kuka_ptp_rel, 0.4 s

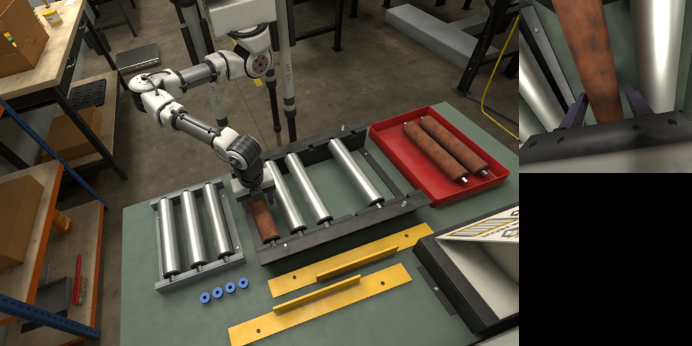R joints 76 99 -94 115 97 -82 39, 661 -136 75, 0 1 -100, -1 100 1, 63. Torso joints 611. Base. Camera 1137 -170 768, -65 8 -76, 28 95 -15

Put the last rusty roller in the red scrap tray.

PTP_REL {A1 0.10, A2 0.33, A3 0.61, A4 -0.04, A5 0.56, A6 -0.43, A7 -0.12}
GRIP(30.4)
